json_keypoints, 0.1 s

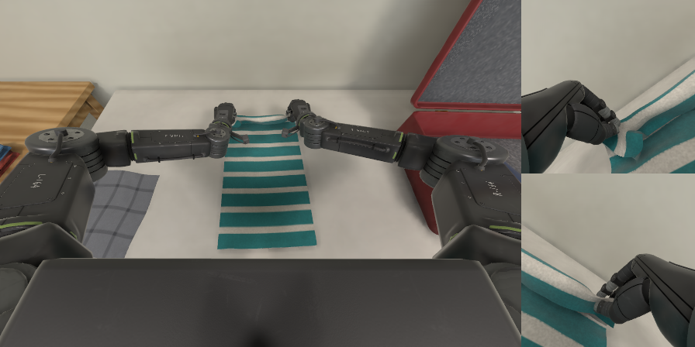R 646 -105 806, 53 20 -82, 84 3 55, 1, tips 14 28 104, 18 42 106, 2 40 106, -11 38 102, -23 40 92. L 634 101 810, 62 -8 -78, -78 -3 -62, 0, tips 13 -35 104, 19 -40 105, 2 -44 106, -10 -38 102, -23 -40 92. Base. Head 0 60. Camera 121 0 1285, 50 0 -87, 0 -100 0
{"right": {"points": [582.8, -128.7, 905.3, 637.6, -105.2, 800.6, 655.1, -104.5, 812.0], "thumb": [13.8, 27.7, 104.4], "index": [18.1, 42.3, 105.5], "middle": [1.6, 40.1, 106.5], "ring": [-10.6, 38.3, 102.3], "little": [-23.1, 40.0, 91.9]}, "left": {"points": [559.3, 110.3, 903.0, 626.4, 100.4, 803.5, 642.0, 101.0, 815.9], "thumb": [12.8, -35.1, 103.8], "index": [18.7, -40.1, 104.6], "middle": [2.3, -44.0, 106.2], "ring": [-10.5, -38.4, 101.8], "little": [-23.5, -40.0, 91.9]}, "base": [0.0, 0.0, 0.000], "head": [0.002, 1.048]}

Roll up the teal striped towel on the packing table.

{"right": {"points": [564.1, -128.8, 895.8, 627.2, -105.2, 796.0, 643.1, -104.6, 808.2], "thumb": [15.3, 49.7, 95.7], "index": [16.3, 27.5, 98.4], "middle": [3.9, 32.1, 101.9], "ring": [-10.4, 38.5, 101.7], "little": [-22.8, 40.1, 91.8]}, "left": {"points": [542.4, 110.2, 893.0, 615.3, 100.3, 797.8, 630.2, 100.9, 811.1], "thumb": [14.4, -50.9, 96.5], "index": [17.1, -32.7, 101.5], "middle": [3.6, -36.6, 102.5], "ring": [-10.4, -39.2, 101.7]}, "base": [-0.1, 0.0, 0.000], "head": [0.000, 1.048]}
